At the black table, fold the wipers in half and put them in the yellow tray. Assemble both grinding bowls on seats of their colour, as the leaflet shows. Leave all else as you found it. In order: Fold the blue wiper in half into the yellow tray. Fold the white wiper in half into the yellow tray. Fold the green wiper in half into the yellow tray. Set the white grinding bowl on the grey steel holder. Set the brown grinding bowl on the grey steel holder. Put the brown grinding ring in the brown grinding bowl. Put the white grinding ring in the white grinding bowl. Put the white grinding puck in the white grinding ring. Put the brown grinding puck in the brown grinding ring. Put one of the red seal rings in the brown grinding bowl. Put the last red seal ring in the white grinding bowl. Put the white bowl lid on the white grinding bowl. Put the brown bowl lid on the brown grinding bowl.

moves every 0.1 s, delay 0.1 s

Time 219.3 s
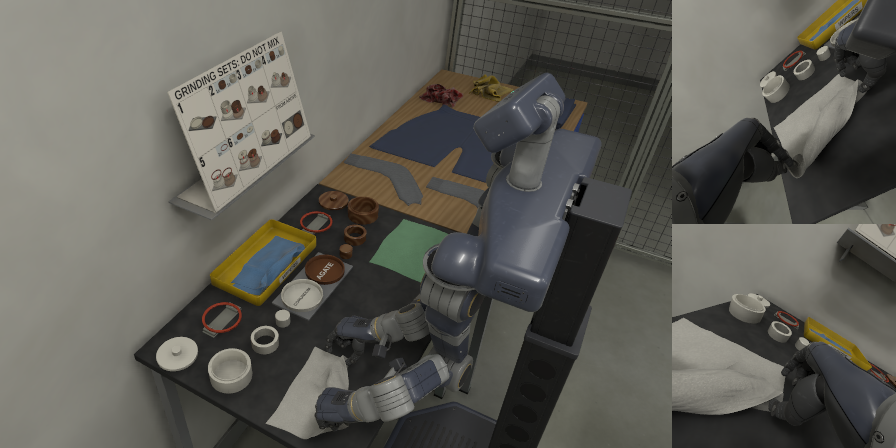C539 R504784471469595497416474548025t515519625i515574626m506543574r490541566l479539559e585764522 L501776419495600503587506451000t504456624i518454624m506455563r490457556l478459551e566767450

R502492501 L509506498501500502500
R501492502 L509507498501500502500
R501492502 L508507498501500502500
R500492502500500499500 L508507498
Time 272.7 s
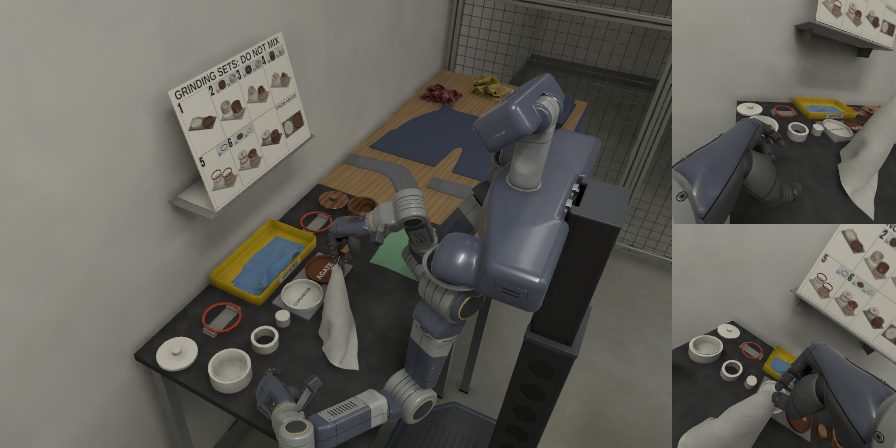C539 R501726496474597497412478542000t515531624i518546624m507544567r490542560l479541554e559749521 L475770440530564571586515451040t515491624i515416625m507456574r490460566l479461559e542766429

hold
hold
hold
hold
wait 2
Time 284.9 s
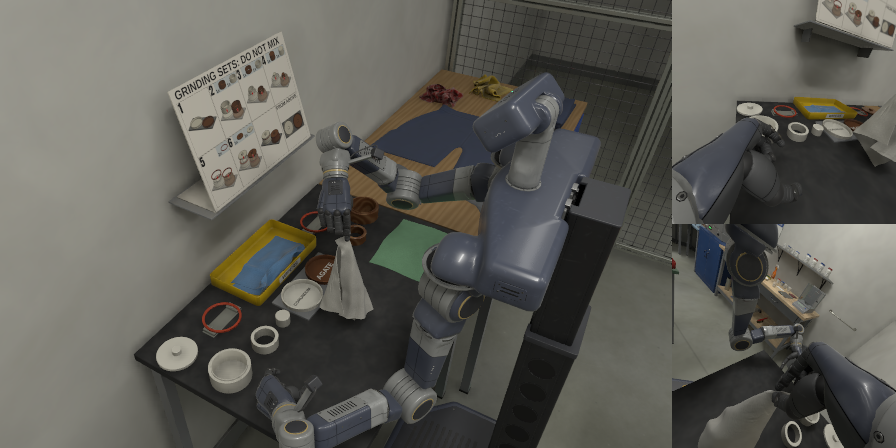C539 R507714501511596476492477403000t515531624i518546624m507544567r490542560l479541554e549724563 L475770440530564571586515451040t515491624i515416625m507456574r490460566l479461559e542766429

hold
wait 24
R502497501 L502499502502501498500t500498500i500501500
R502495501500499500500e499493505 L502498504503501497500t500490500i500510500m500500499r500500499l500499499
R502494501e499489508 L502497506505502496500t500497500i500503500m499500500r500501500l500500501
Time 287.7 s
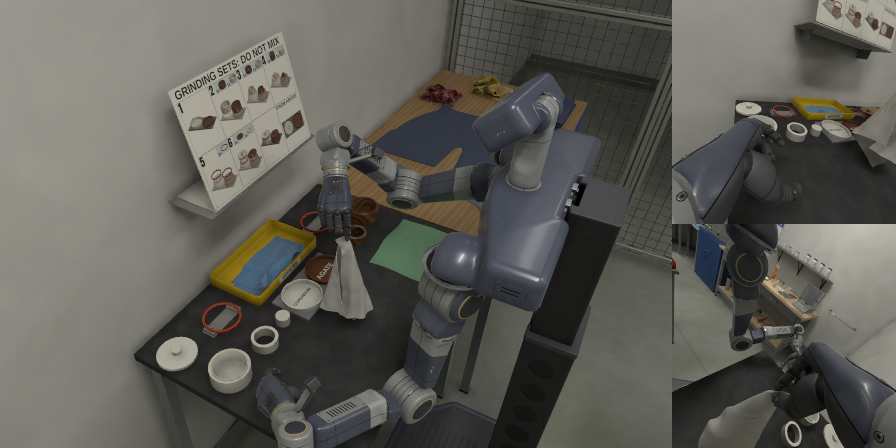C539 R507713501512596476492477403000t515531624i518546624m507544567r490542560l479541554e549724563 L475770441532562572586514450038t515489624i515417625m507456574r490460566l479461559e542766429

R502492501500499500500e499489507 L503495507506503496500t500491499i500508499r500500499l500499500
R502490501500498500500e498488505 L503495508507503495500t500501500i500499500m500500501r500500501l500500501
R502490501e498489504 L504495509508503494500
R502490502500498500500e498488504 L504495509508503493500
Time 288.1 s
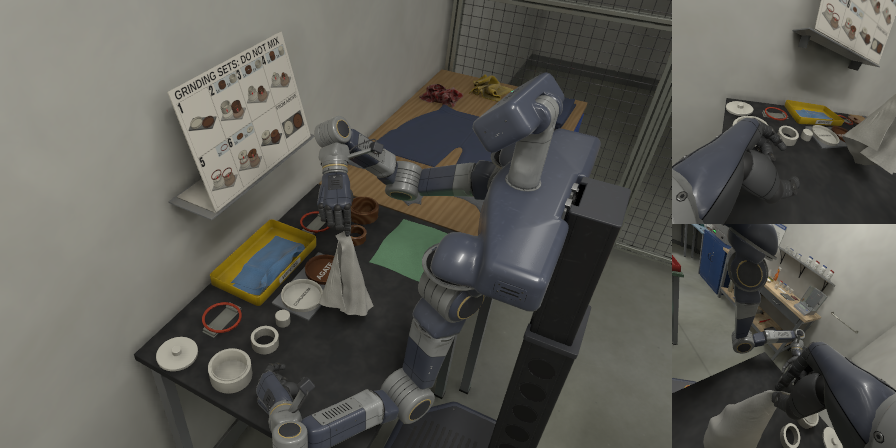C539 R507710501512596477494477403000t515531624i518546624m507544567r490542560l479541554e548719566 L476768444539552576585512448029t515483624i515423625m506456574r490460566l479461560e540766429

R502490502e498487505 L503495509507503494500
R502489501500498500500 L503495510507503494500
R502489501500498500500 L504495510508503493500
R502489501500498500500 L505495510508503493500
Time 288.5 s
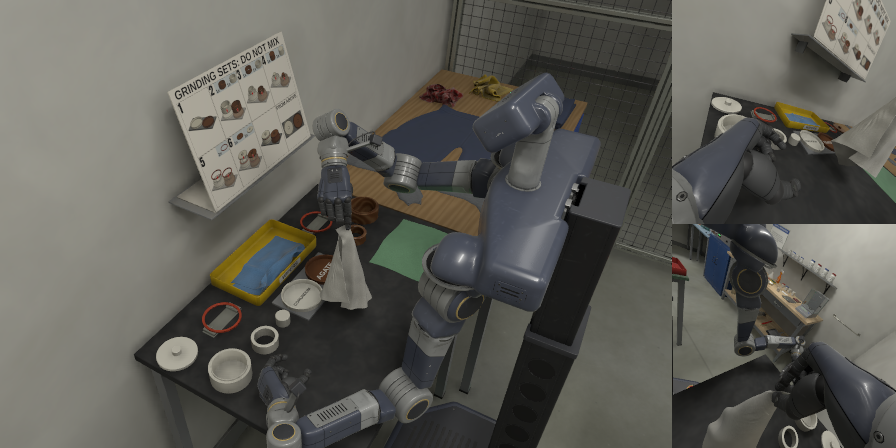C539 R507705502513596477497477403000t515531624i518546624m507544567r490542560l479541554e547714567 L478765448547539579583510446032t515485624i515421625m506456575r490460566l479461560e540766429

R502489502500497500500e498486503 L505495511508503494500
R503489502500497500500e499485505 L504495511507503494500
R503490502500498500500e498486503 L504495511507503494500
R502490501500497500500e499488502 L505494512508503493500
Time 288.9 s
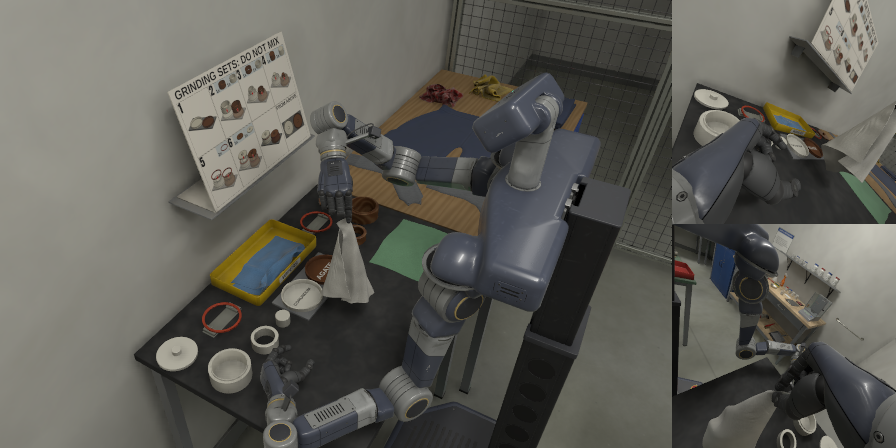C539 R508701502514597478501478403000t515531624i518546624m507544567r490542560l479541554e546708568 L479763453554524580582508443032t515485624i515421625m506456575r490460566l479461560e540766430

R502489501500497500500e498486501 L505494512508502493500
R502488501500497500500e499487501 L505494512507502493500
R503488502500496500500e498486500 L505494512507503493500
R503488502500496500500e498487499 L505494513507503493500
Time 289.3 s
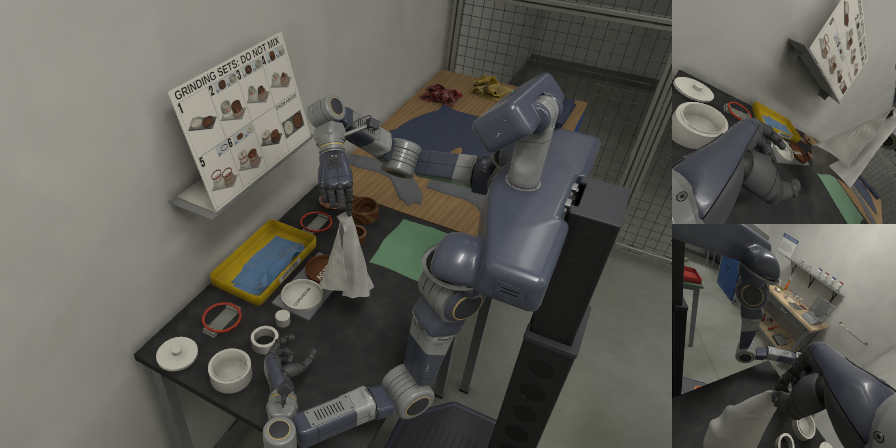C539 R508696503515597479505478403000t515531624i518546624m507544567r490542560l479541554e545702569 L481760458559509580580506440032t515485624i515421625m506456575r490460566l479461560e541766432

R502489502500496500500 L505494513507503493500
R502489502500496500500 L506495513507503493500
R502488501500497500500e499487499 L507495514507502493500
R503489501500497500500e499484501 L507495514507502493500
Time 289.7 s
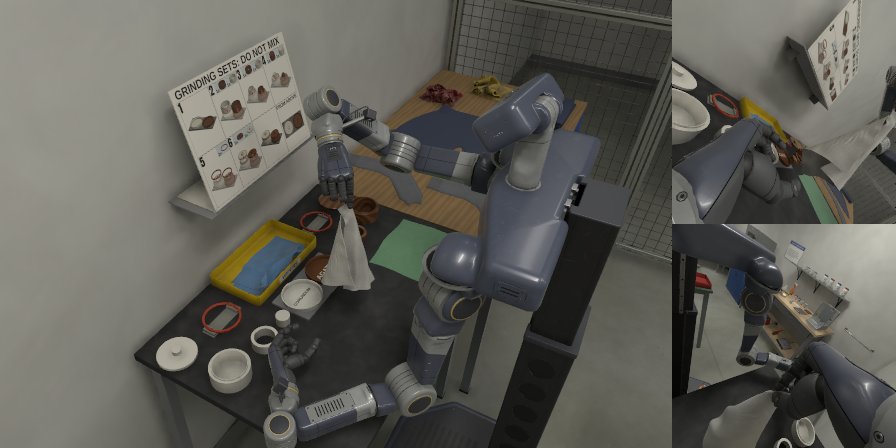C539 R508691503517596480511478403000t515531624i518546624m507544567r490542560l479541554e544697568 L483757464563494577578504437032t515485624i515421625m506456575r490460566l479461560e543767433

R503489502500496500500e500485499 L507495514507503493500
R503489502500496500500e500488498 L507495514507503493500
R502489502500497500500e499486498 L507496515507502493500
R502490502500497500500e499486498 L508496515507502492500
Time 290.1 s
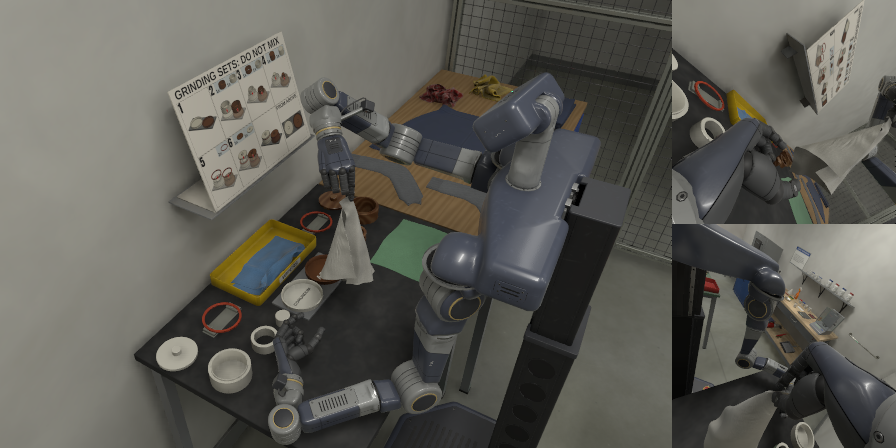C539 R509687504518596481516478404000t515531624i518546624m507544567r490542560l479541554e544691568 L486755470564479573576503435032t515485624i515421625m506456575r490460566l479461560e546768435

R503489501500496500500e501487498 L508495515507503492500
R503490501500496500500 L509496515507503492500
R502490502500497500500 L509496515506502493500
R502490501500497500500 L508497514506502494500
